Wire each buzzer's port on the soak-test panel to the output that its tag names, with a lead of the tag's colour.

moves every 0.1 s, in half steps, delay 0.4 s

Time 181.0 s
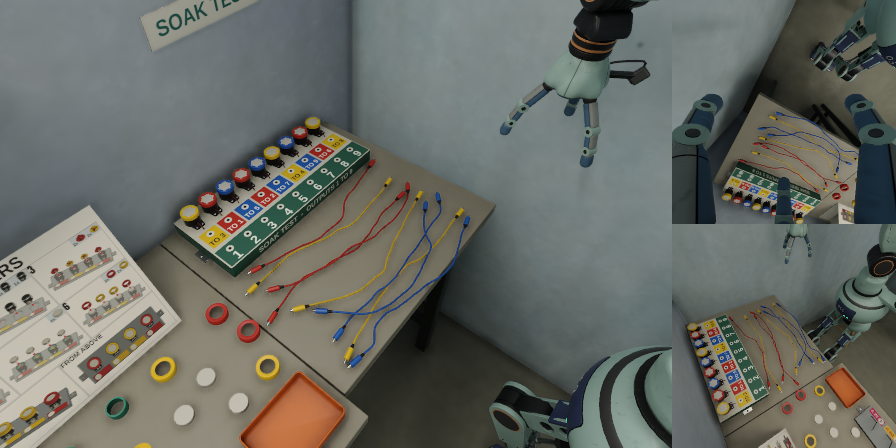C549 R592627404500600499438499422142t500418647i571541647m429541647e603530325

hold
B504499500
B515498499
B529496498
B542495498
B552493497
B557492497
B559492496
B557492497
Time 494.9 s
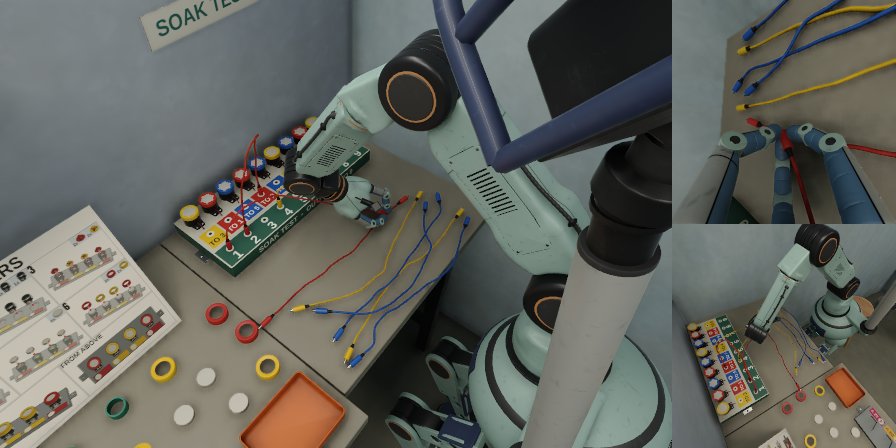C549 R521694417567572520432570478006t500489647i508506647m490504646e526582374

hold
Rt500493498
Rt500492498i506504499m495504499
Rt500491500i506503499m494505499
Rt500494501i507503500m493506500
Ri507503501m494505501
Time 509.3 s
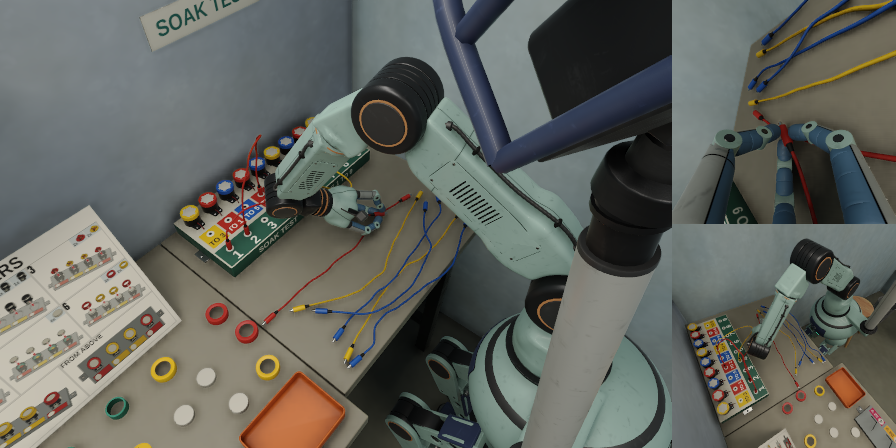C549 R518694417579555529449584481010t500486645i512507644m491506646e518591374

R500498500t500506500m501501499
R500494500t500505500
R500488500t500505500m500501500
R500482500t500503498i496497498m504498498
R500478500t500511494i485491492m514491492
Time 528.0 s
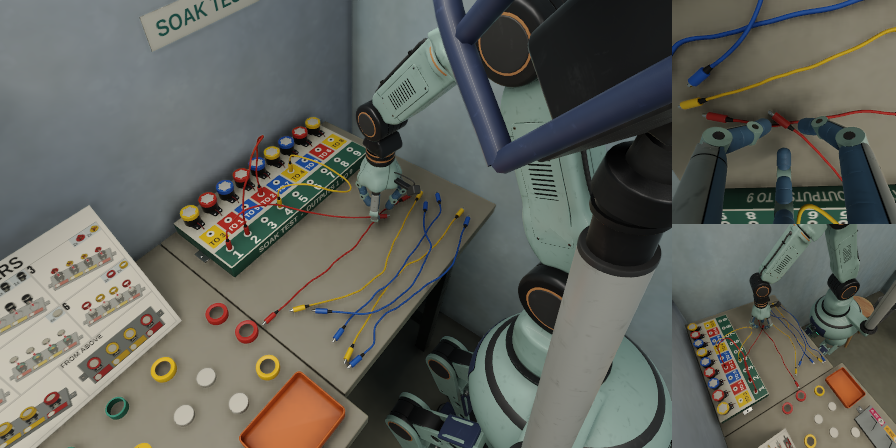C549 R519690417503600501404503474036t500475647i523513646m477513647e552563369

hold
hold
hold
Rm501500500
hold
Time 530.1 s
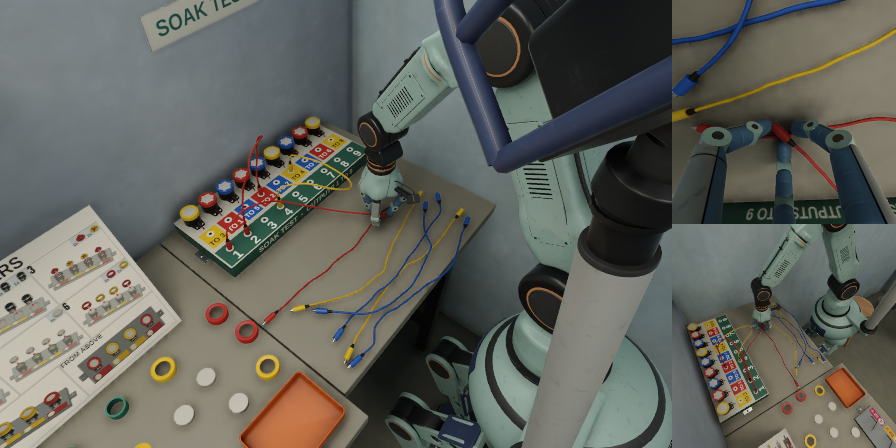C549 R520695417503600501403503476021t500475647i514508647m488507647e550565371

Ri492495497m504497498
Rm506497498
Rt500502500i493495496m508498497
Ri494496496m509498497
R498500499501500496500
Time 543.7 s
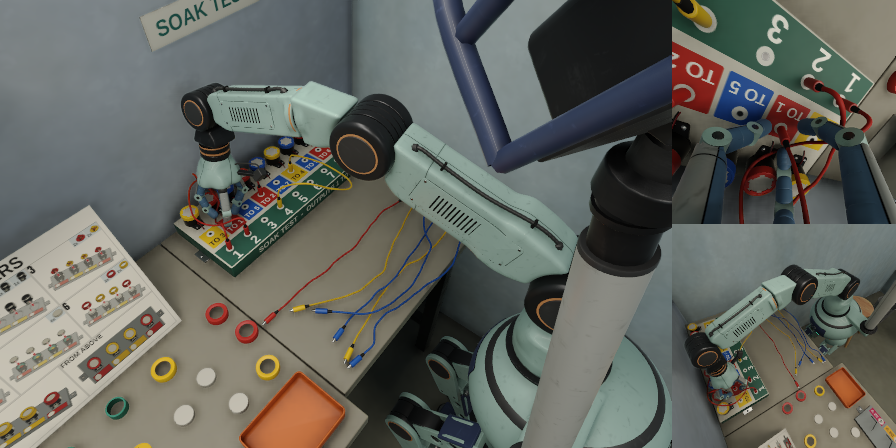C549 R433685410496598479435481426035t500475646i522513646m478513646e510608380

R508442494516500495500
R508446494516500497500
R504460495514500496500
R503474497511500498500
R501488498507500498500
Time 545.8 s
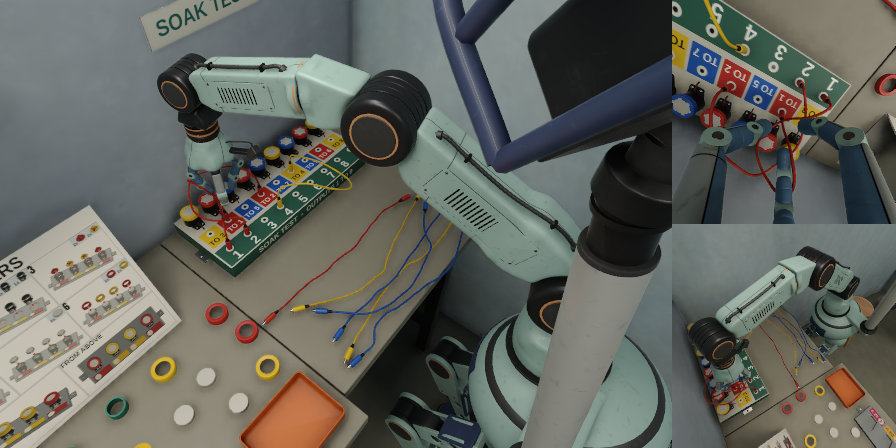C549 R436665408500600500435500424035t500475646i523513646m477513647e514594371

R501488498
R501488498
R503490499
R503490499
R503490499
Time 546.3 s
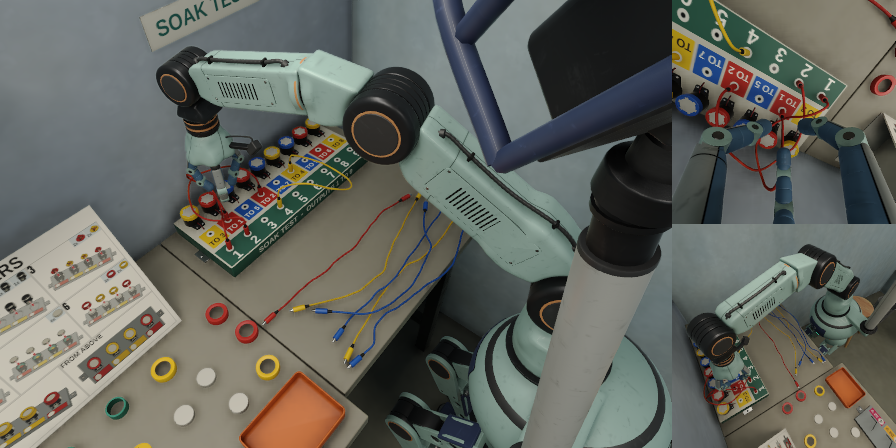C549 R436662408500600500435500424035t500475646i523513646m477513647e514592371

R503488499
R502488501
R502490501
R503490499
R501490498
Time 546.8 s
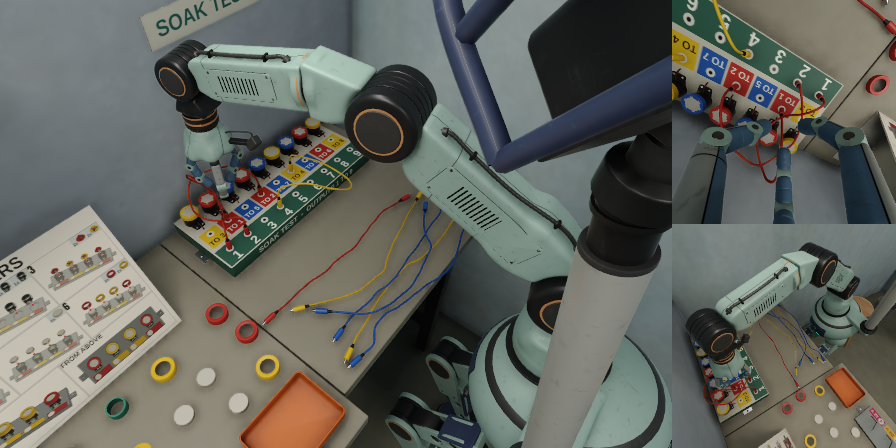C549 R437659408500600500435500424035t500475646i523513646m477513647e515591370

R501490498
R503490499
R503488499
R503488499
R503488499
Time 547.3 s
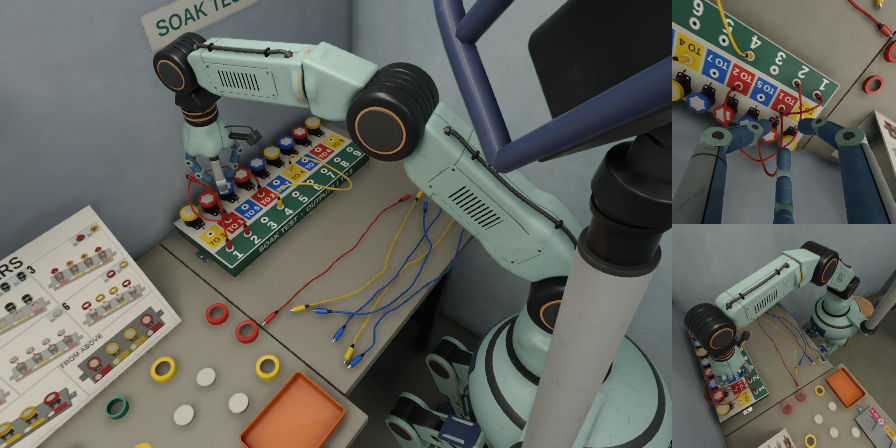C549 R437656408500600500435500424035t500475646i523513646m477513647e516590370

R502488501
R502488501
R503490499
R501490498
R501490498
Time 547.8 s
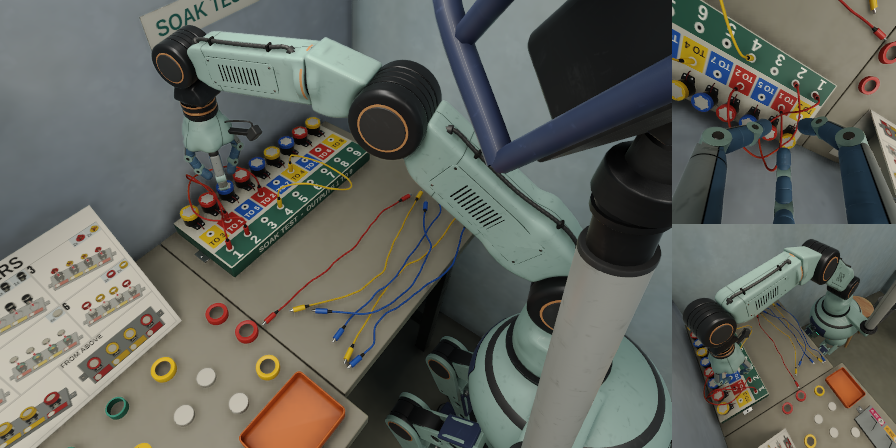C549 R438653407500600500435500424035t500475646i523513646m477513647e516589370

R503490499
R503488499
R503490499
R502490501
R502488501
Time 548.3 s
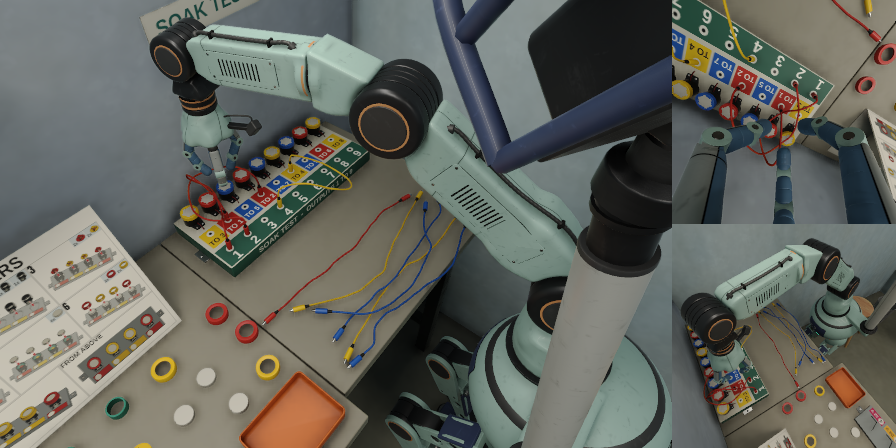C549 R438650407500600500435500424035t500475646i523513646m477513647e517589370

R503488499
R501490498
R501490498
R503490499
R503488499
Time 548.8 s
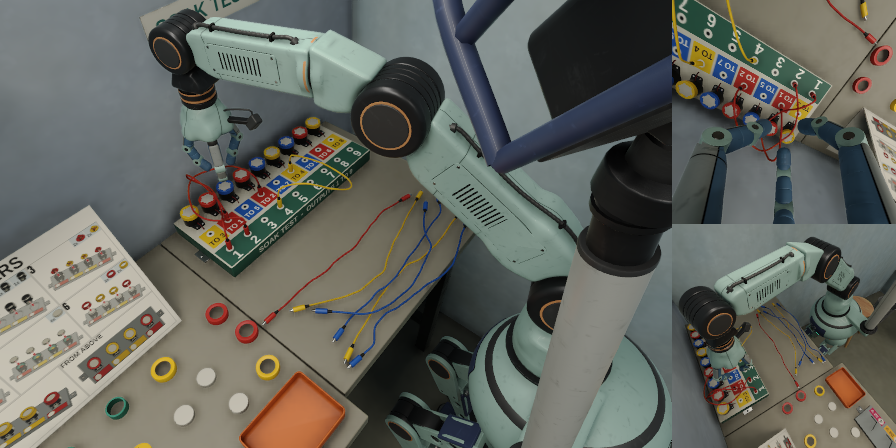C549 R439647407500600500435500424035t500475646i523513646m477513647e517588369

R503488499
R503490499
R502490501
R502488501
R503488499
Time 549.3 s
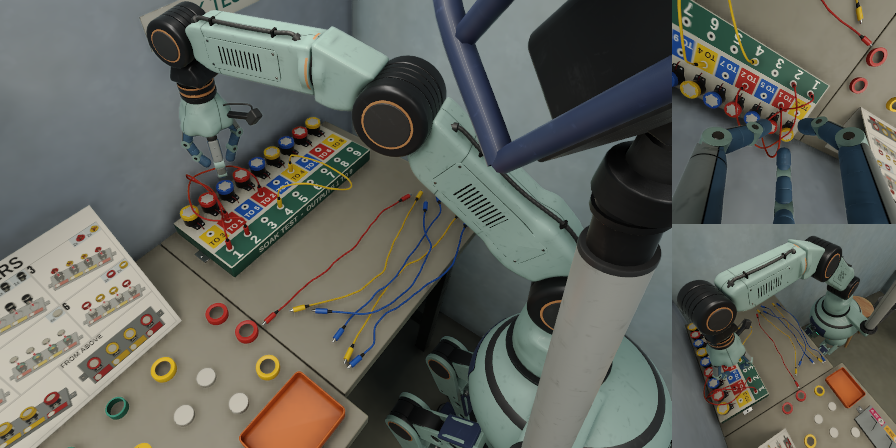C549 R439644407500600500435500424035t500475646i523513646m477513647e517588369

R501490498
R501490498
R503490499
R503488499
R503488499
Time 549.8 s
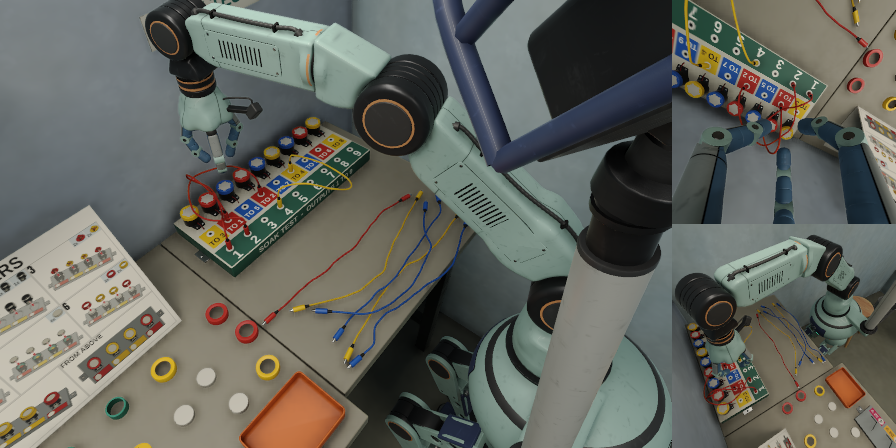C549 R440641406500600500435500424035t500475646i523513646m477513647e518587369

R503490499
R502490501
R502490501
R501490498
R501488498
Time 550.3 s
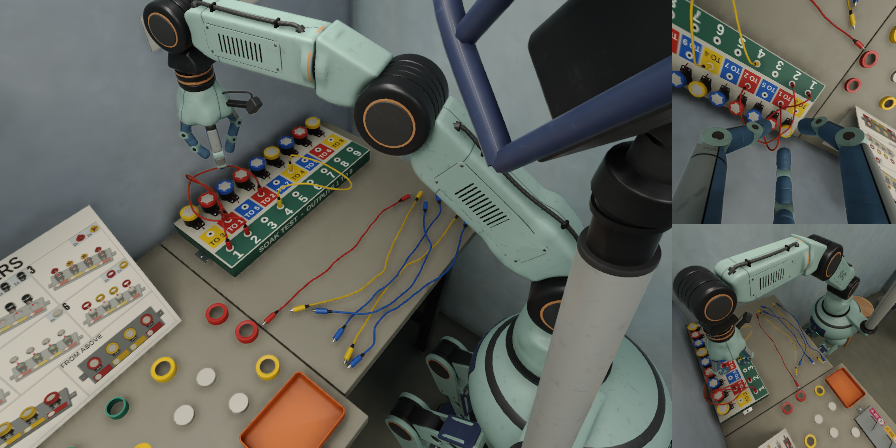C549 R440638406500600500435500424035t500475646i523513646m477513647e518587369

R503488499
R503490499
R503490499
R503488499
R502488501
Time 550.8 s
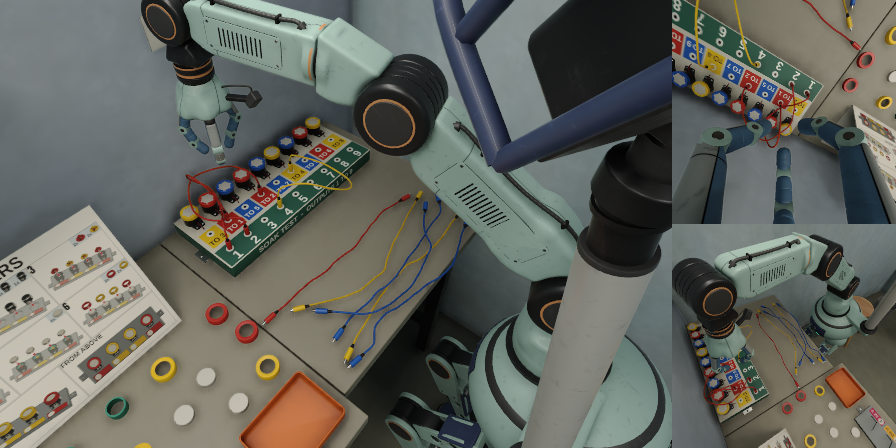C549 R441635406500600500435500424035t500475646i523513646m477513647e518587369

R502490501
R503490499
R501490498
R501494498
hold
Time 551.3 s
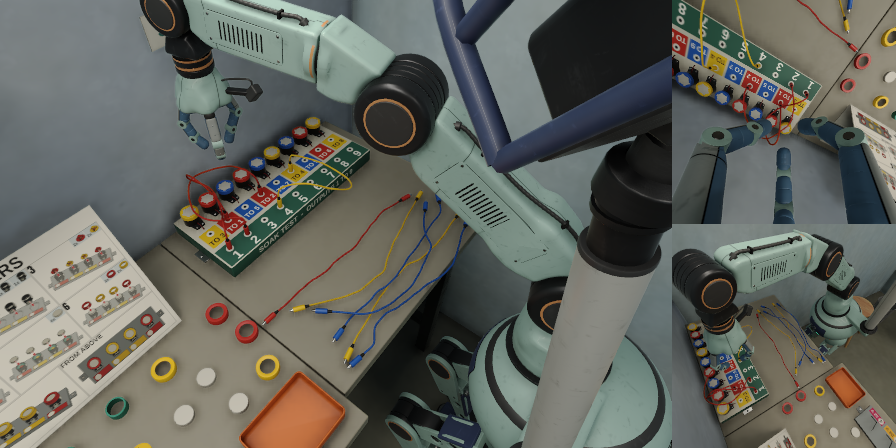C549 R441631406500600500435500424035t500475646i523513646m477513647e518587369

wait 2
R504490499
R513480498500502500500
R537476504
R563482513500504500500
R585496523500506500500
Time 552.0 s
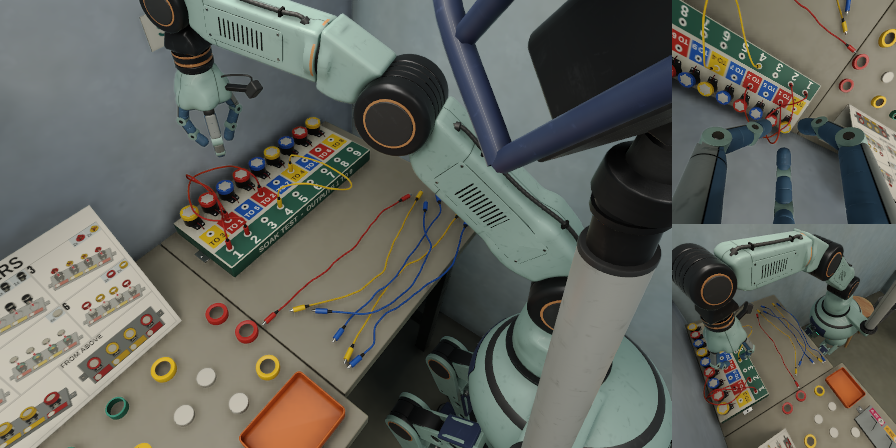C549 R442630405500600500435500424035t500475646i523513646m477513647e518587368

R597510531501508498500
R601520533501508498500
R601526533501506498500
R601532533501506498500
R596538533501508498500
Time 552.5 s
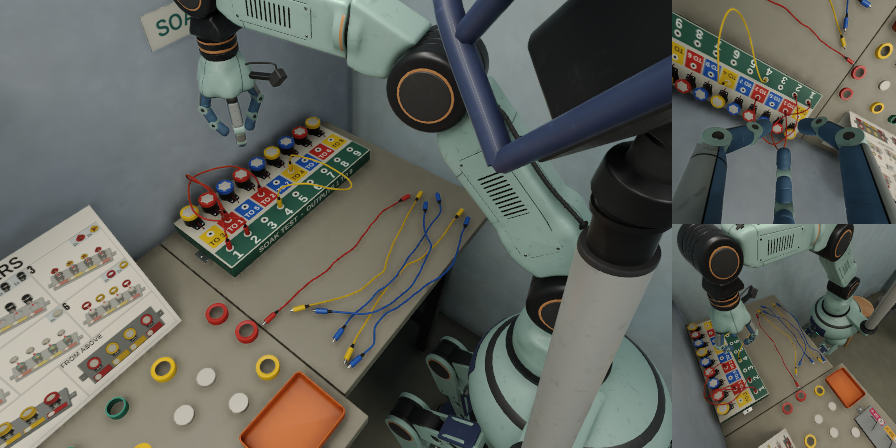C549 R454626408500600500433500426035t500475646i523513646m477513647e530574366

R591546531501508498500
R589554531501508498500
R585560529501508498500
R583564529503508499500
R581568528503506499500
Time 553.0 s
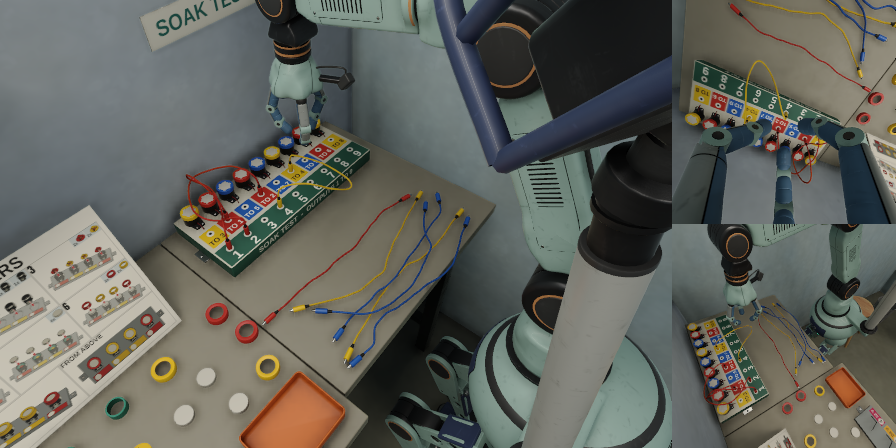C549 R482634417501600500428501431035t500475646i523513646m477513647e549562363

R579570527501506498500
R576570526501508498500
R576572526501508498500
R574574525501508498500
R570578524503508499500
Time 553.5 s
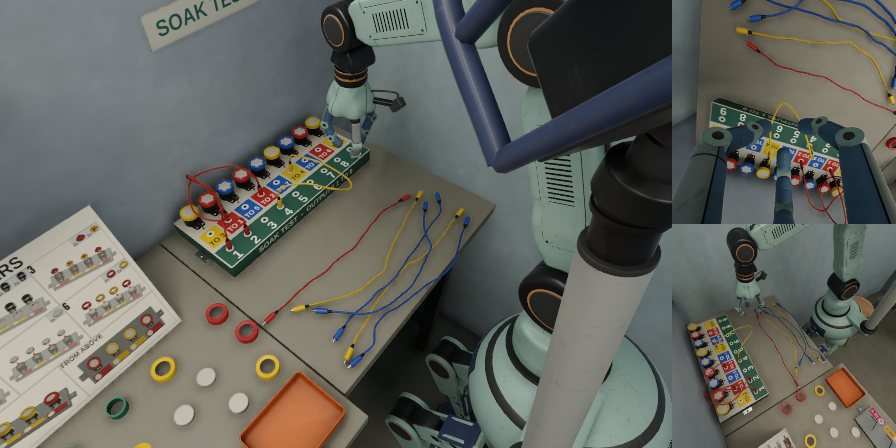C549 R505650425501600501423501436035t500475646i523513646m477513647e558558361

R553576518503506499500
R538574513501504498500
R519556507501502498500
R506536502
R502516501
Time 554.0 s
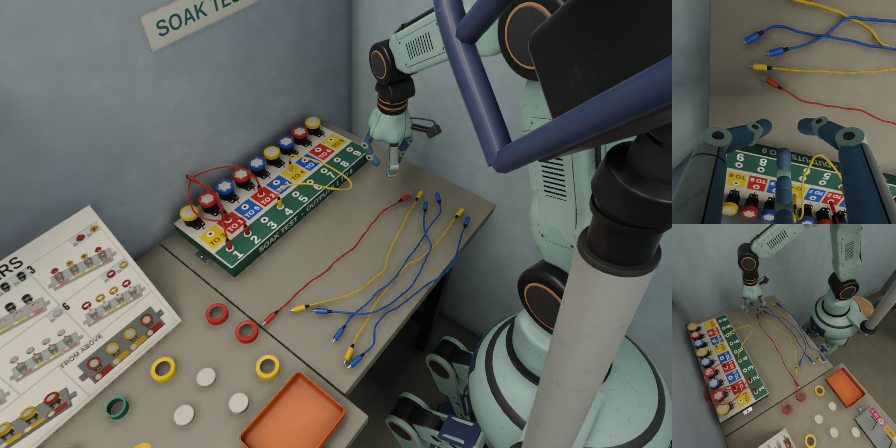C549 R526671432501600501418502442035t500475646i523513646m477513647e559560366

hold
R500500500
hold
hold
R505506498
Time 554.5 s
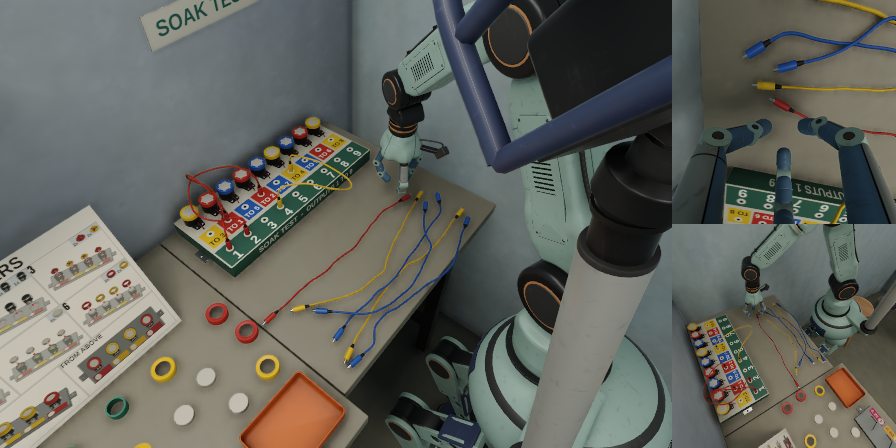C549 R531684433502600501417503444035t500475646i523513646m477513647e557563373

R510512497
R515522494
R517528493
R515530494
R510528497
R505522498
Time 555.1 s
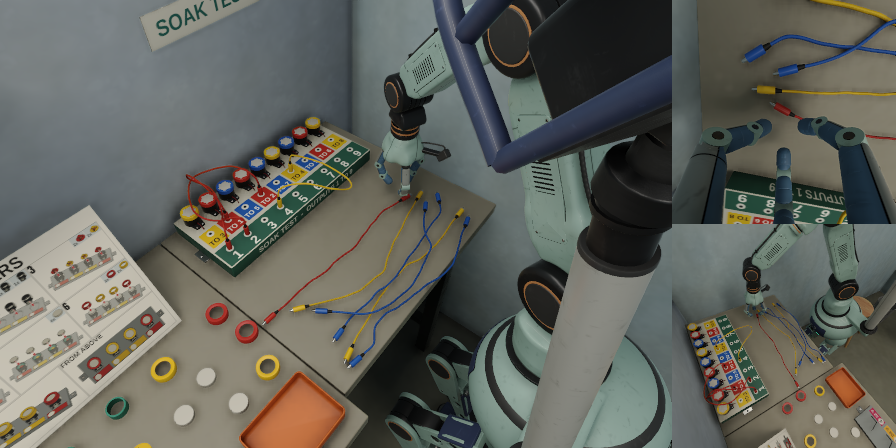C549 R533686433502600501417503444035t500475646i523513646m477513647e557563373

R503514499
hold
hold
hold
Ri499499500m501500500
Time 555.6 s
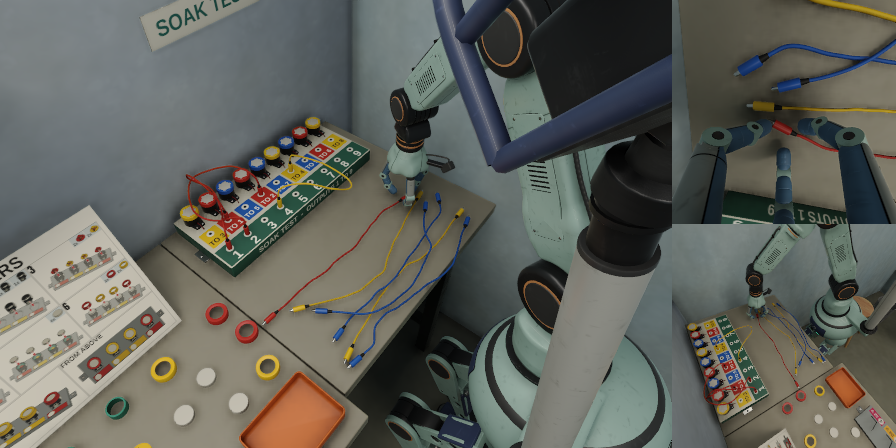C549 R536693432502600501417503444035t500475646i523513646m477513647e556565376

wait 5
Ri499500500
hold
hold
R500510500i493495501m507496501
R500516500i493495501
R500512500i492495501m508495501
Ri493496499m508495499
Ri490495498m510494498
Ri489495497m510494498
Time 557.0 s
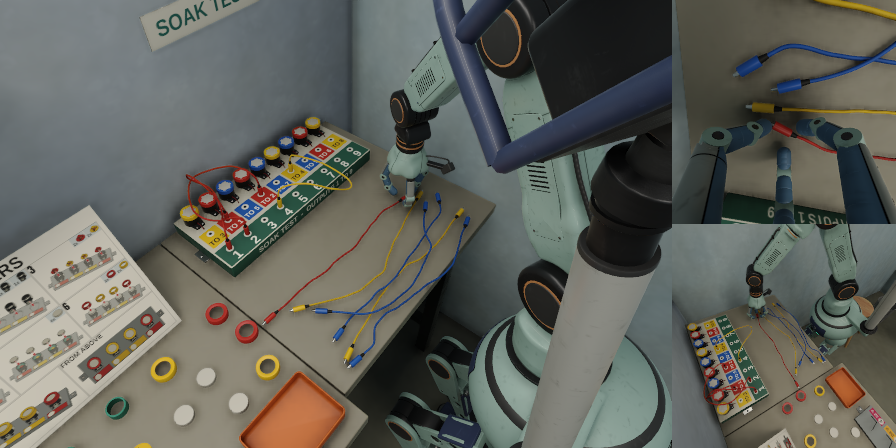C549 R536694432502600501417503444033t500475646i520512647m479512647e556566377

Rt500501501i490495498m510495498
Ri490495497m510495497
Rt500502500i491496495m510496495
Rt500503499i492497495m509498495
hold
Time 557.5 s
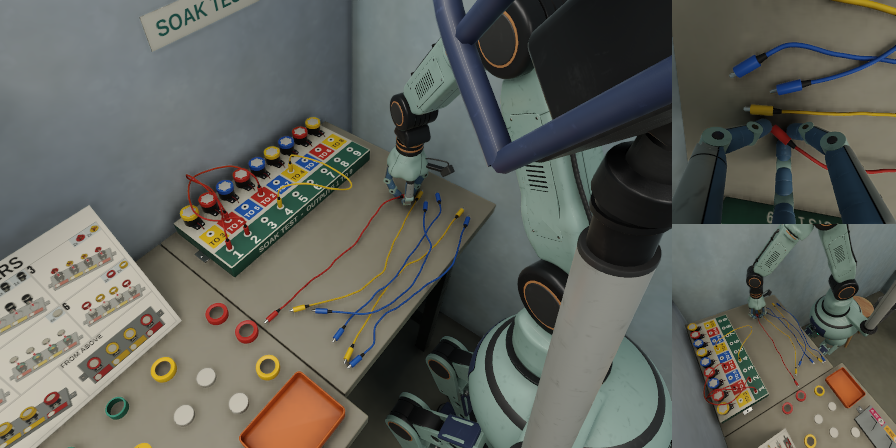C549 R536695432502600502417503444017t500475647i510506647m489506647e555566378

R500504500502500494500
R499502497506500489500
R497500497513500481500
R497500497520500473500
R495500496521500469500
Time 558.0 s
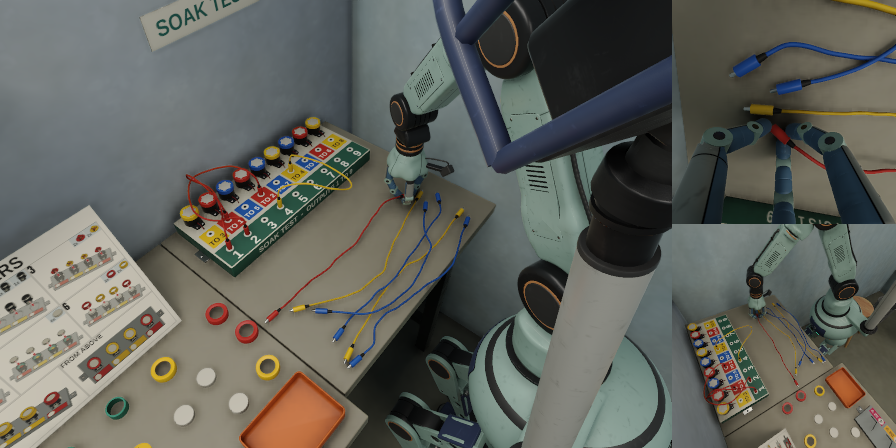C549 R536695432502600502417503444015t500475647i510505647m490505647e555566378

R495498496521500469500
R494498498522500467500
R494500498524500468500
R494500498524500468500
R494500498524500468500
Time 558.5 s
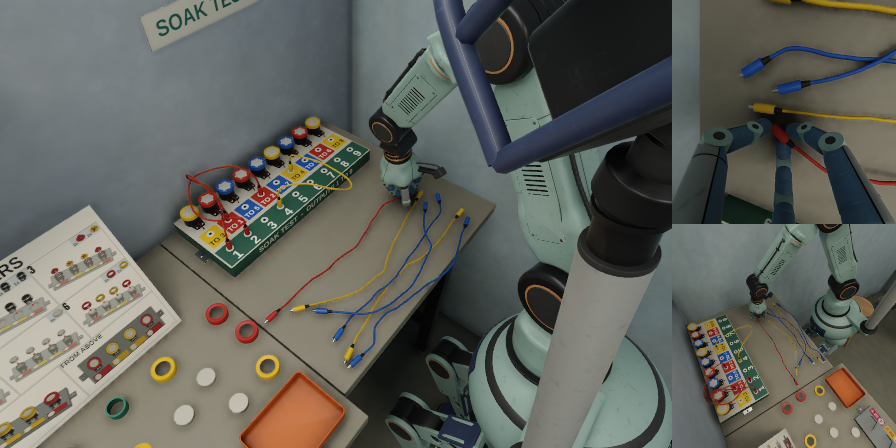C549 R535695431522597514420526445015t500475647i510505647m490505647e551566375

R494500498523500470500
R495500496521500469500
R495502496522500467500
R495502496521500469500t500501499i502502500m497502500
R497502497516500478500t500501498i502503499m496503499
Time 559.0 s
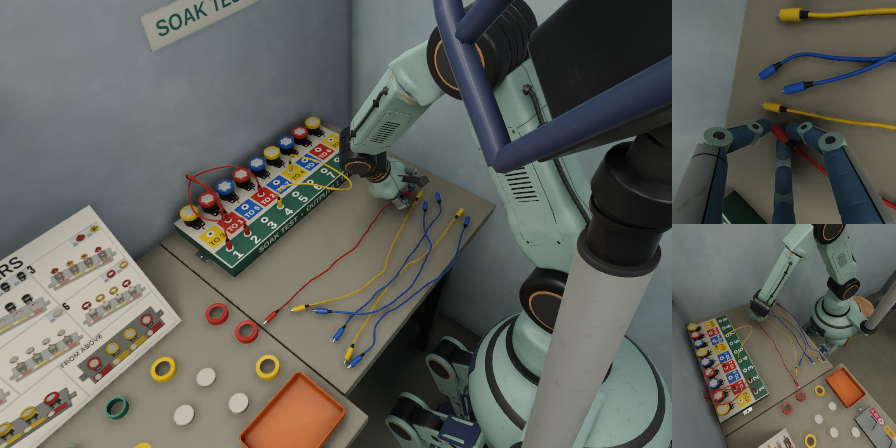C549 R535694431549581533434559454015t500475647i510505647m490505647e540572375

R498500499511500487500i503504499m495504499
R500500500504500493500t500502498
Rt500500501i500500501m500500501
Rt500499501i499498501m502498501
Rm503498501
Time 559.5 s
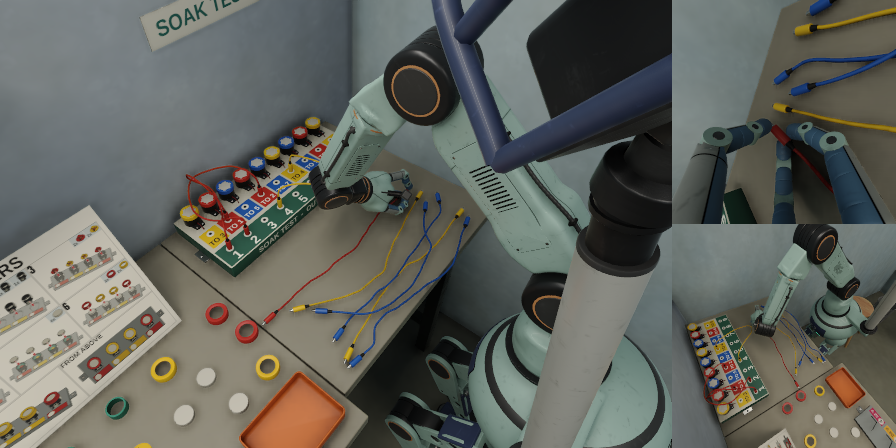C549 R534693431567558547453582467017t500475647i511506647m489506647e528581376

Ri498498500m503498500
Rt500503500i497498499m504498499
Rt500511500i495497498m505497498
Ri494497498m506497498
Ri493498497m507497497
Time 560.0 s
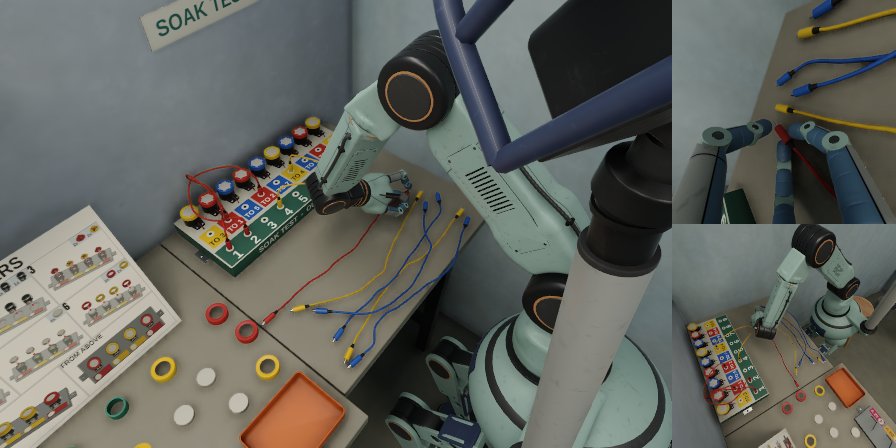C549 R534693431569555548455584469019t500476646i512507647m488507647e527583377

Ri492499497m508498497
Rt500504500i492500497
Rt500506499i491501496m508500496
hold
hold
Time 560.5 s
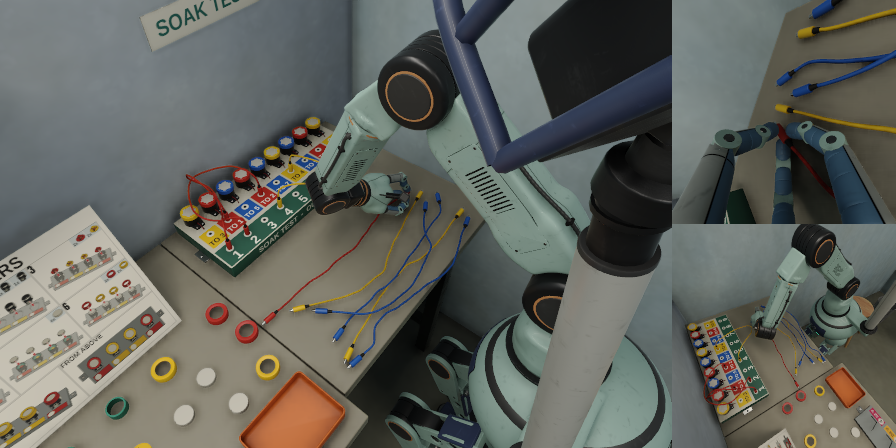C549 R534693431569555548455584469010t500485647i511505647m489505647e527583377

hold
Rt500504498i496496497m505496497
R500498500t500510495i489491493m512492493
R500494500t500515492i482488488m519488488
R500488500t500516491i480489487m520489487
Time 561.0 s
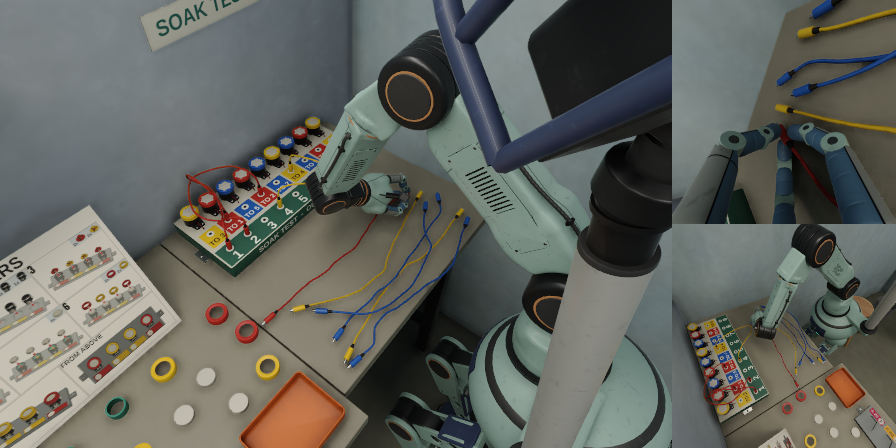C549 R534693431569555548455584469009t500488647i510507647m489507647e527583377

R500482500
R500478500i480491488
R500474500t500514492
R500472500
R501474498
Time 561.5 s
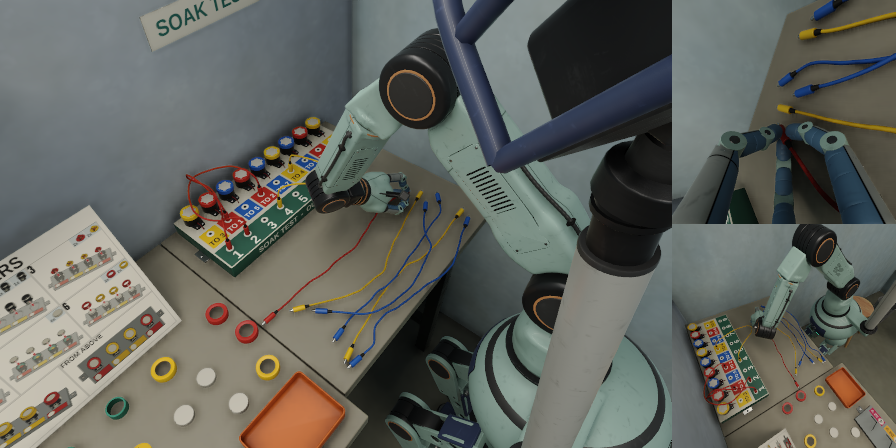C549 R534692431569555548455584469006t500489646i510505646m490505646e527582376

R500480500
R500488500
R500494500
R500496500
Ri480492488m520491488
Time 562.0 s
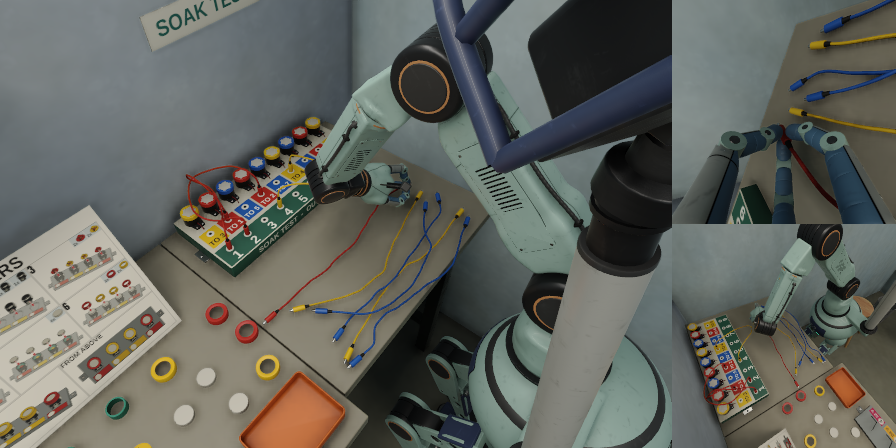C549 R534685431569555548455584469006t500490646i510505646m490506646e531578374

hold
hold
R497494503496500507500
R493484508488500517500
R487470514481500525500
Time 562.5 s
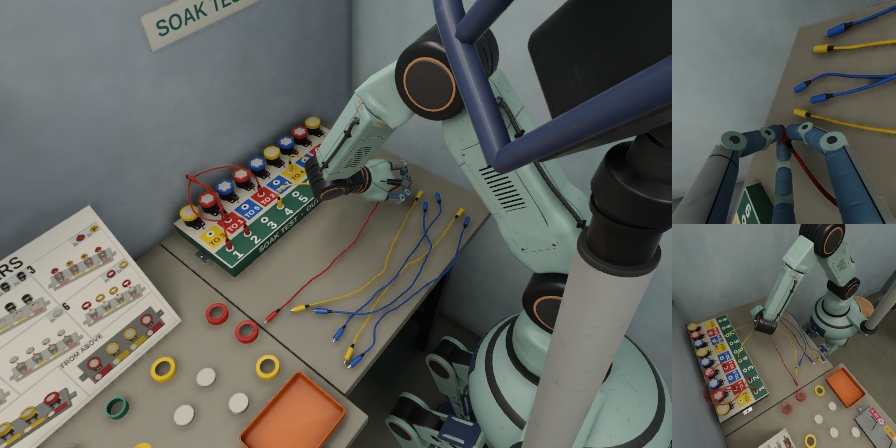C549 R534683431569555548455584469006t500490646i510505646m490506646e532577373

R479460518478500528500i479492487m520490487
R470446526477500530500
R464438532479500531500
R457428538479500531500
R452424541477500530500
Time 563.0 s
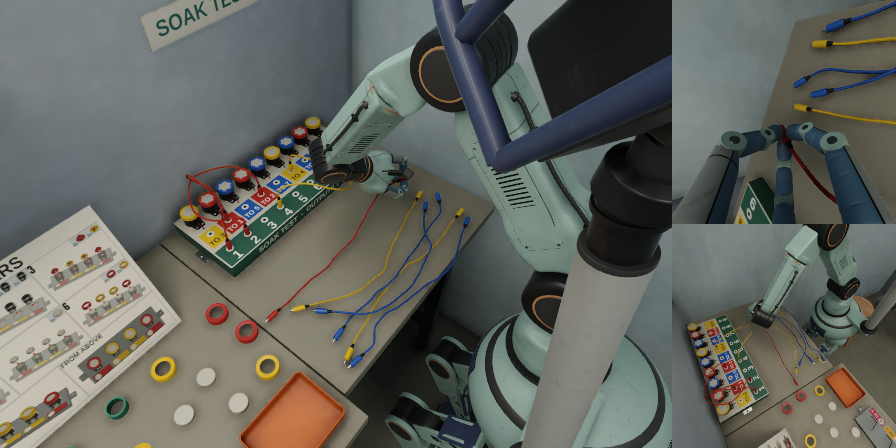C549 R532680432562566543446576462006t500490646i510506646m490506646e537572371

R449422544477500530500
R446426547477500530500t500514492i478492486m522490486
R441436549477500530500t500516491i475491484m524489484
R437444554477500530500t500518489i473489481m526487481
R432458557477500530500t500519489i472488480m527486480
